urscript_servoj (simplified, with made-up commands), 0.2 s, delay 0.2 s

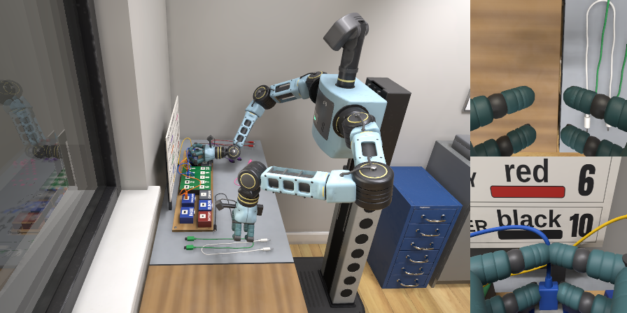R joints 65 39 -120 76 -43 -63 -126, 641 -264 77, 100 -3 -4, -3 -100 2, 0, tips 19 -5 108, 19 6 109, -19 13 108, -19 -13 108. L joints 70 81 -81 111 -101 75 -59, 437 380 137, 12 0 -99, 0 -100 0, 20, tips 19 18 109, 19 -18 109, -19 -18 109, -19 18 109. Torso joints 740. Base. Camera 524 1174 854, -7 -87 -48, -100 6 4
right: servoj([1.1309, 0.6755, -2.1009, 1.3247, -0.7554, -1.0998, -2.2038])
right: rq_move(255)
right: set_thumb([0.019, -0.005, 0.108])
right: set_index([0.019, 0.006, 0.109])
right: set_middle([-0.019, 0.013, 0.108])
right: set_ring([-0.019, -0.013, 0.108])
left: servoj([1.2162, 1.4142, -1.4133, 1.9314, -1.7571, 1.3081, -1.0320])
left: rq_move(209)
left: set_thumb([0.019, 0.018, 0.109])
left: set_index([0.019, -0.018, 0.109])
left: set_middle([-0.019, -0.018, 0.109])
left: set_ring([-0.019, 0.018, 0.109])
set_torso([0.740])
set_base([0.000, 0.000, 0.0000])

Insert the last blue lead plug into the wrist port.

right: servoj([1.1412, 0.7452, -2.1092, 1.4595, -0.7678, -1.1614, -2.2506])
right: rq_move(190)
right: set_thumb([0.019, -0.022, 0.109])
right: set_index([0.019, 0.022, 0.109])
right: set_middle([-0.019, 0.023, 0.109])
right: set_ring([-0.019, -0.022, 0.109])
left: servoj([1.2169, 1.4229, -1.4124, 1.9406, -1.7561, 1.3074, -1.0311])
left: set_thumb([0.019, 0.018, 0.110])
set_base([0.000, 0.000, 0.0001])
